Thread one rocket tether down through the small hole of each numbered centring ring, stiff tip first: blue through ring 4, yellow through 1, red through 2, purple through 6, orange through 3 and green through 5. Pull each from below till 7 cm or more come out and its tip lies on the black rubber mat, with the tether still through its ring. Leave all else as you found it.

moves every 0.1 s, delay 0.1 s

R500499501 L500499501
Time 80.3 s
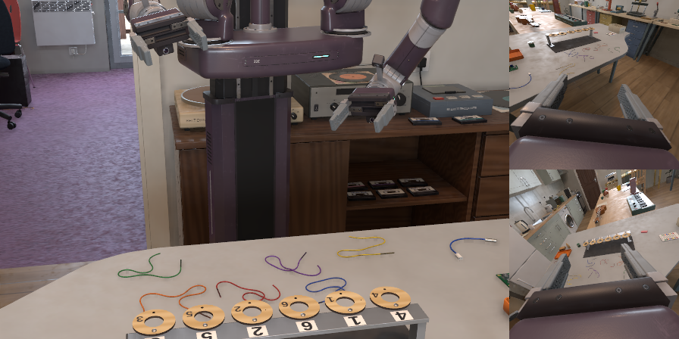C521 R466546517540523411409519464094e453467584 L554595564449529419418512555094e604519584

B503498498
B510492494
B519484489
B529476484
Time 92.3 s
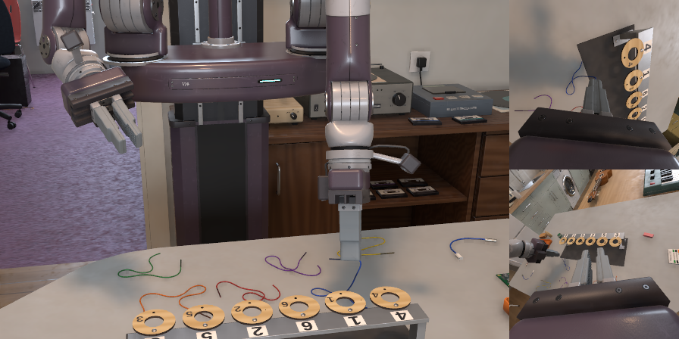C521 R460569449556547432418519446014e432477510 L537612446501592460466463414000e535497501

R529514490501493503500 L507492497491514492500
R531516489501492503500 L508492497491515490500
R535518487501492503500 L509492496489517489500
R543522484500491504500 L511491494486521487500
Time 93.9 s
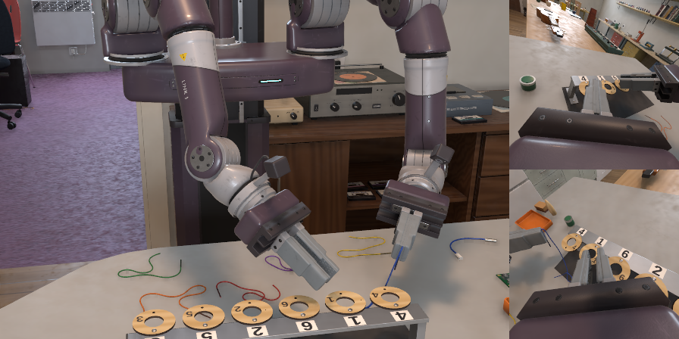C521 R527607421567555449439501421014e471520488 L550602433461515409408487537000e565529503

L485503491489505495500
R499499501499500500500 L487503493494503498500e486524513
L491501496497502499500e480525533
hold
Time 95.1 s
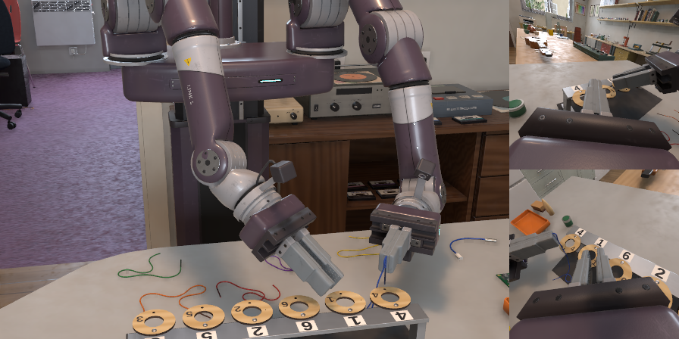C521 R527607421566554448438500421014e471521489 L545604429455505411411500545000e557542513

hold
hold
hold
hold
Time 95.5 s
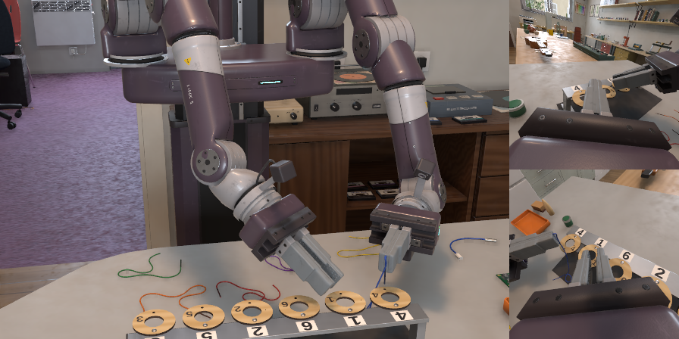C521 R527607421566554448438500421014e471521489 L545604429455505411410500545000e557543515

hold
hold
hold
R499498502
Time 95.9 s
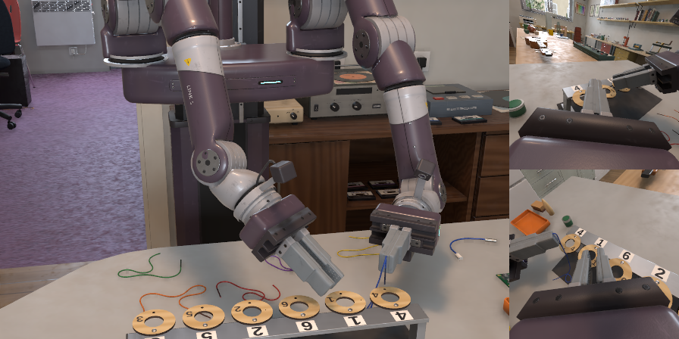C521 R527607421566554448438500421014e471521489 L545604429455505411410500545000e557543515

L498499501
hold
R499499501
hold
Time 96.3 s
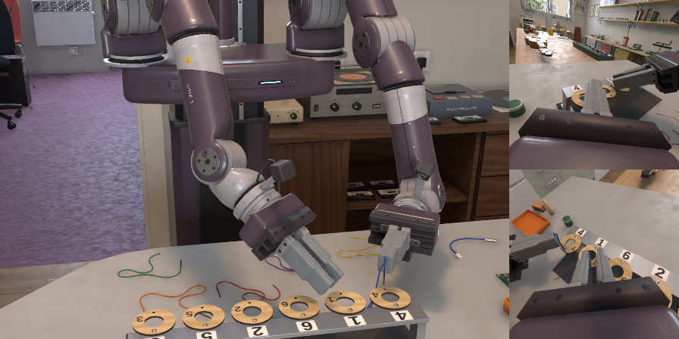C521 R527607421566554448438500421014e471520489 L544604429455505411410500545000e556543515

hold
hold
hold
hold
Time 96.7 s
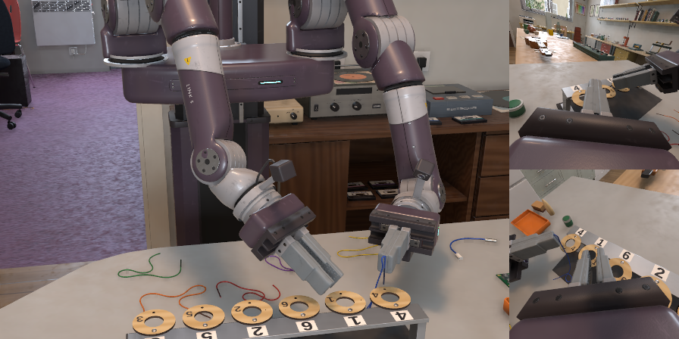C521 R527607421566554448438500421014e471520489 L544604429455505411410500545000e556543515

hold
hold
hold
hold
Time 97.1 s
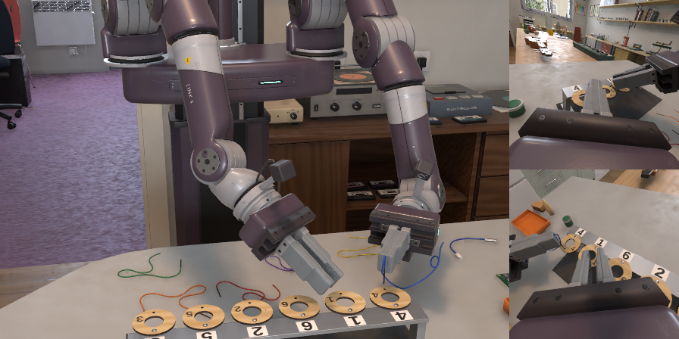C521 R527607421566554448438500421014e471520489 L544604429455505411410500545000e556543515

hold
hold
hold
hold
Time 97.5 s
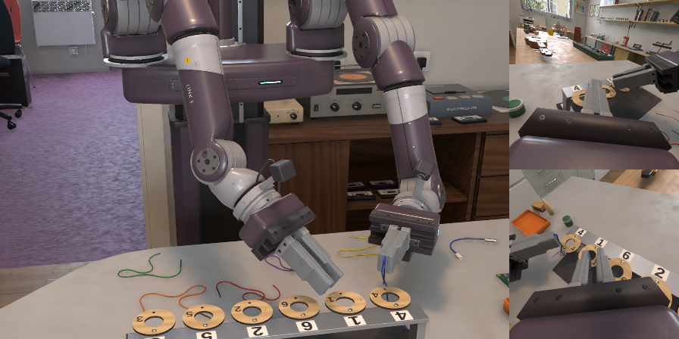C521 R527607421566554448438500421014e471520489 L544604429455505411410500545000e556543515

hold
hold
hold
hold
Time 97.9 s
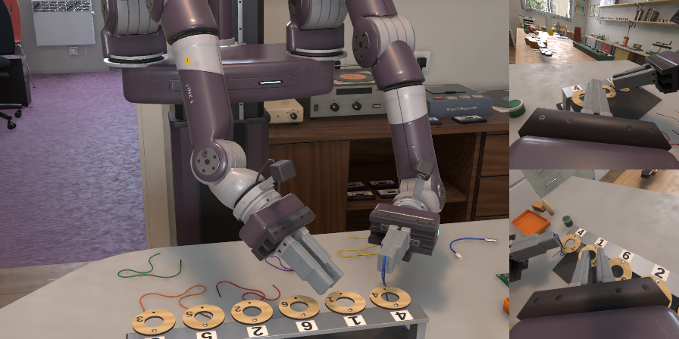C521 R527607421566554448438500421014e471520489 L544604429455505411410500545000e556543515

hold
hold
hold
hold
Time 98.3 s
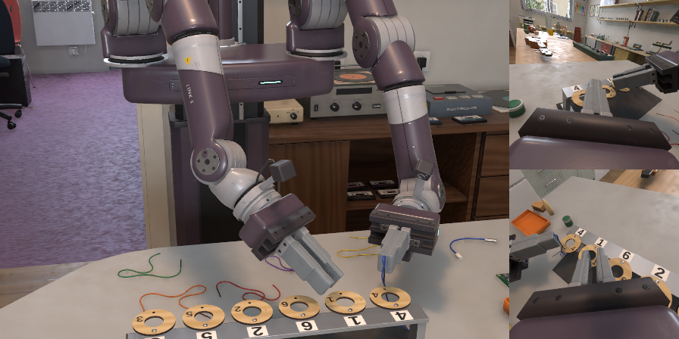C521 R527607421566554448438500421014e471520489 L544604429455505411410500545000e556543515

hold
hold
L500499500
L501499501
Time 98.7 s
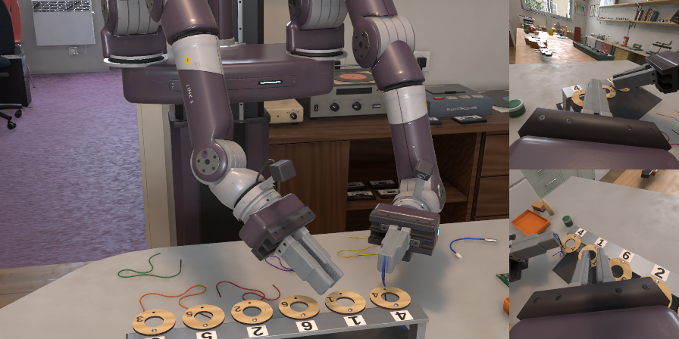C521 R527607421566554448438500421014e471520489 L544604429455505411410500545000e556544515

L501500501
L500501501
L499502501
L499503501
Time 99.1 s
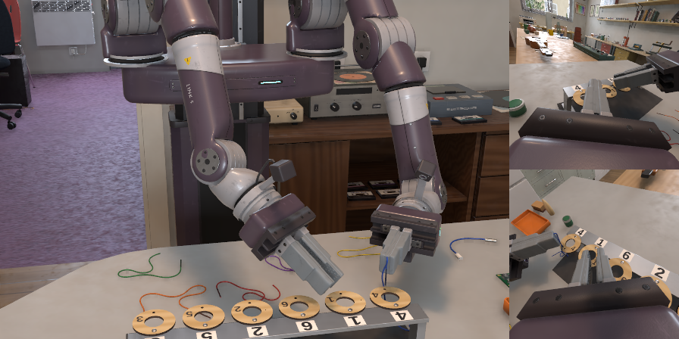C521 R527607421566554448438500421014e471520489 L545605428455505411410500545000e557544515

L499503501
L499503501
L499503501
L500504501
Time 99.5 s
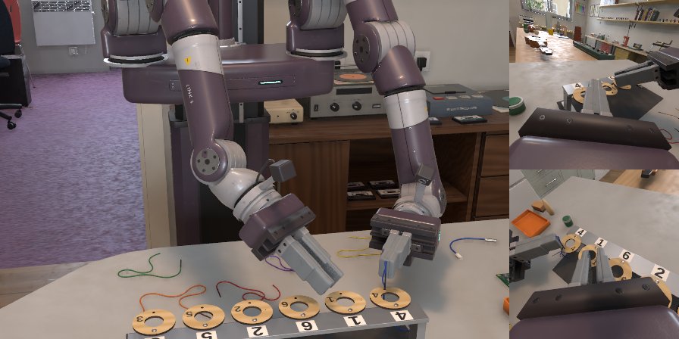C521 R527607421566554448438500421014e471520489 L545606429455505411411500545000e557546515

L500504501
L500505502
L499505502
L499504501
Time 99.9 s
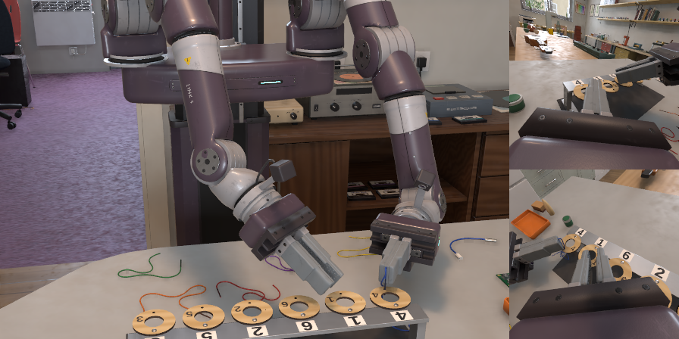C521 R527607421566554448438500421014e471520489 L545609429455505411411500545000e557549515

L499502501
L499501501
hold
hold
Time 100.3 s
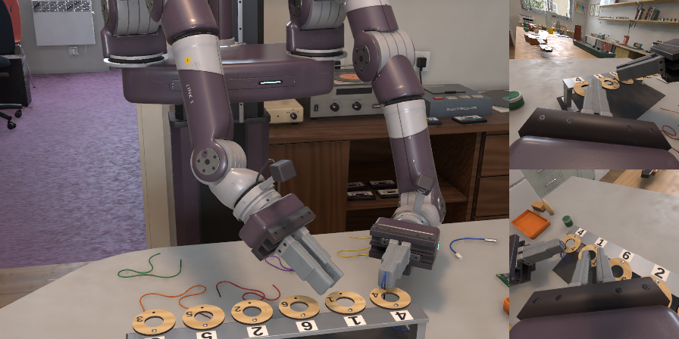C521 R527607421566554448438500421014e471520489 L545610429455505411411500545000e557550515

hold
hold
hold
hold
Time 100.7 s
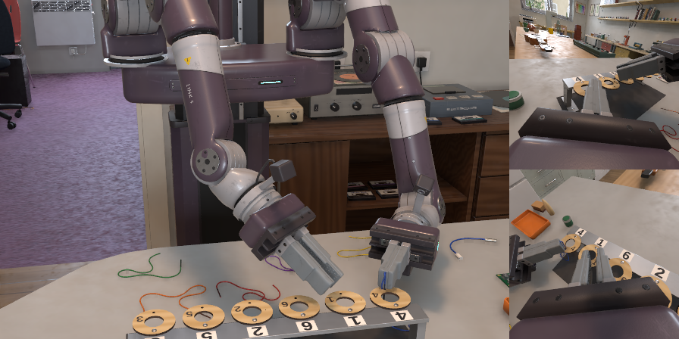C521 R527607421566554448438500421014e471520489 L545610429455505411410500545000e557550515

hold
hold
L500499501500500500514
hold
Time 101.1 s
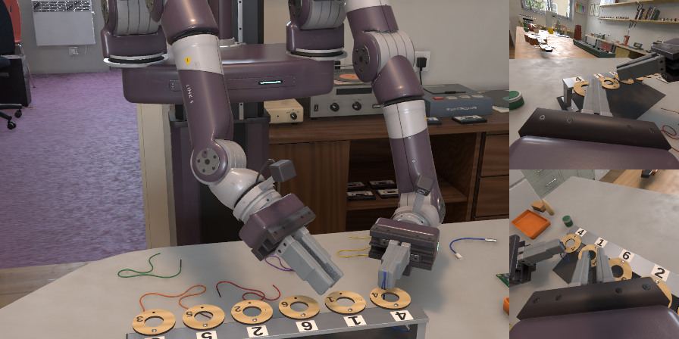C521 R527607421566554448438500421014e471520489 L545610429455505411410500545000e557550515

hold
hold
hold
hold
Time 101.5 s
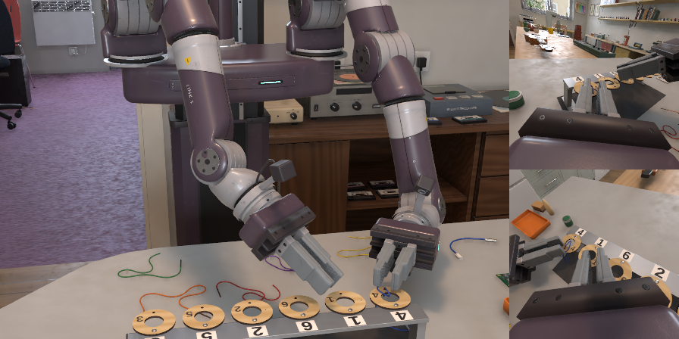C521 R527607421566554448438500421014e471520489 L545610429455505411410500545014e557550515

hold
L500499502505500497500
L501499504511500494500
L502499506517500491500
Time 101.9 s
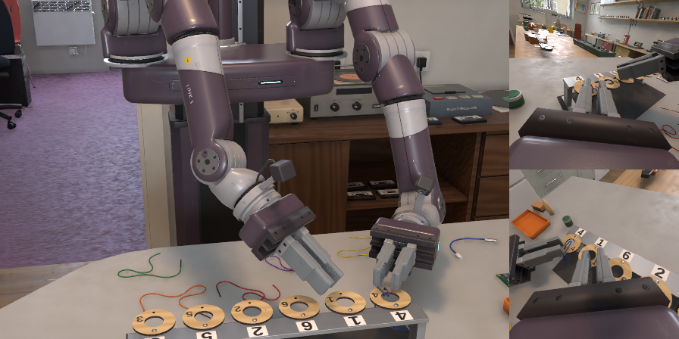C521 R527607421566554448438500421014e471520489 L545610429456511411410500544014e557545515

L502499506521500490500
L503501508522500489500
L504504511520500490500
L507506517514500493500
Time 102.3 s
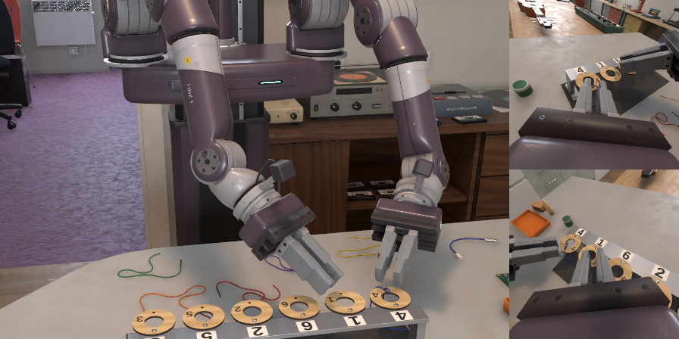C521 R527607421566554448438500421014e471520489 L547611432460541418410500544014e556528515

R499499501 L510506523
L511503523502500499500
L508498518
L504496511
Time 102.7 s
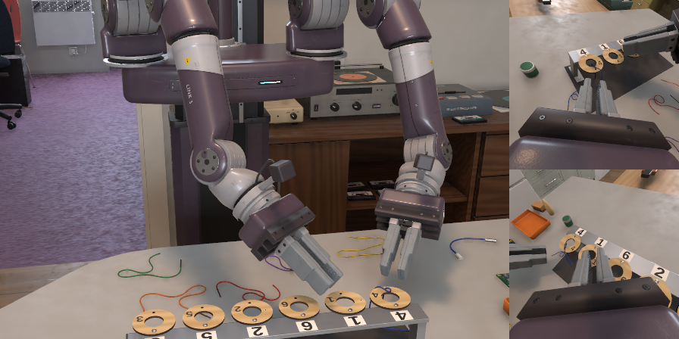C521 R527607421566554448438500421014e471520489 L551613441462550422410500544014e559525518

L501497505
hold
hold
hold
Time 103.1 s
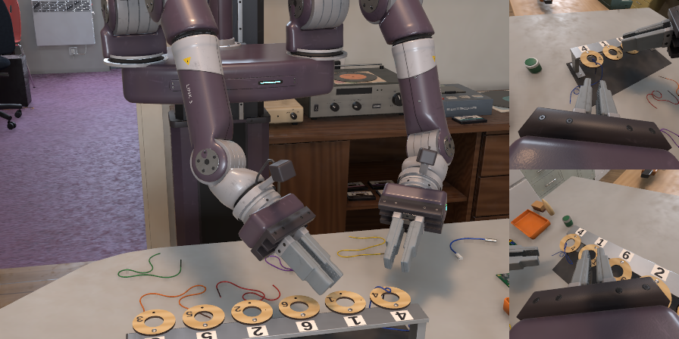C521 R527607421566554448438500421014e471520489 L552613443462550422410500544014e559524519

L497501497501498499500
L494504492503496499500
L491508486503495499500
L489511482503496499500
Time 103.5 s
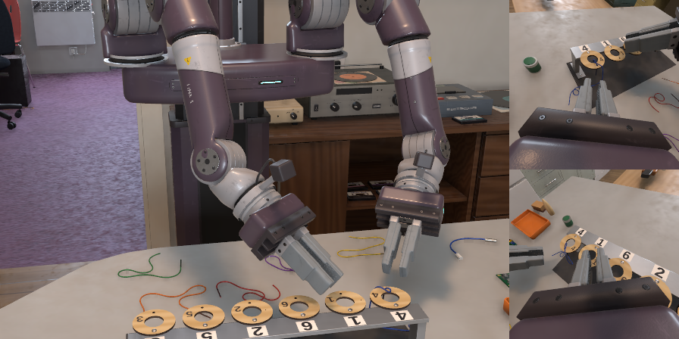C521 R527607421566554448438500422014e471520489 L550615439466553422408500540014e556525517

L488513481
L490512482500499499500
L492510484
L493508488
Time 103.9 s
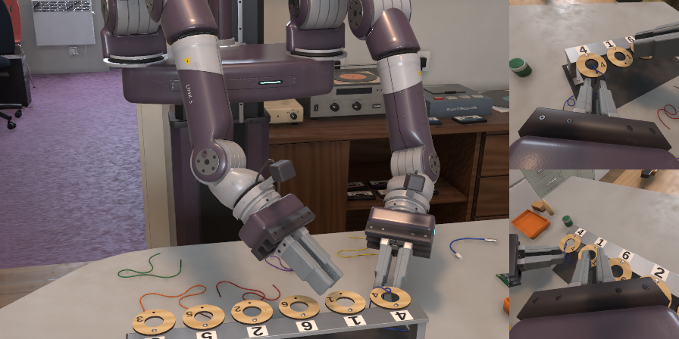C521 R527607421566554448438500422014e471520489 L546620432468554422408500538014e553530513

L495505492
L497503496
L499500498
hold
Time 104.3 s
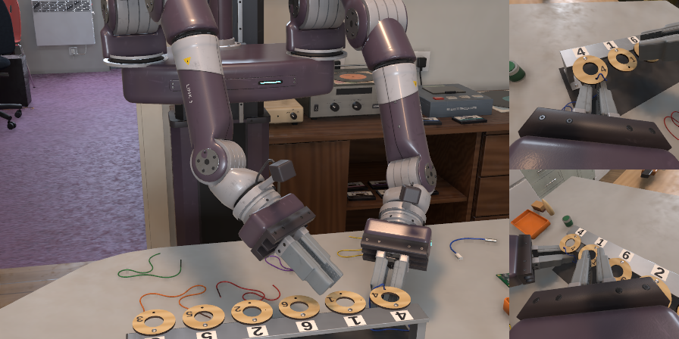C521 R527607421566554448438500421014e471520489 L544622428468554422408500538014e552534511

hold
L499499501500500500486
hold
hold
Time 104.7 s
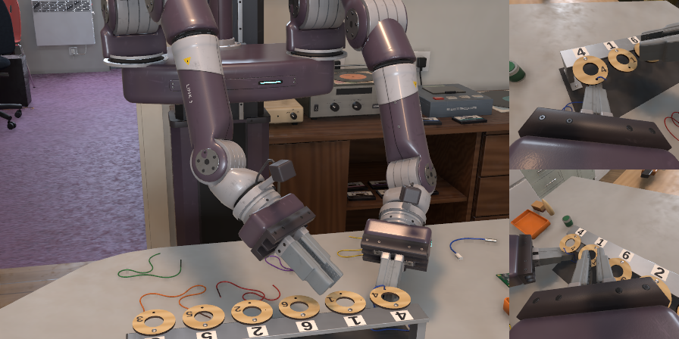C521 R527607421566554448438500421014e471520489 L544622428468554422408500538000e552534511

hold
hold
hold
hold
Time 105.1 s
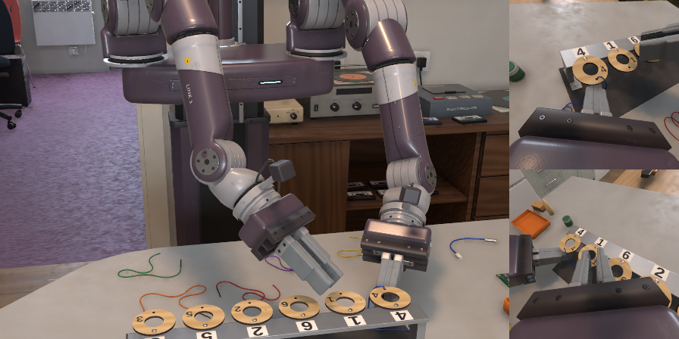C521 R527607421566554448438500421014e471520489 L544622428468554422408500538000e552534511

hold
hold
hold
hold
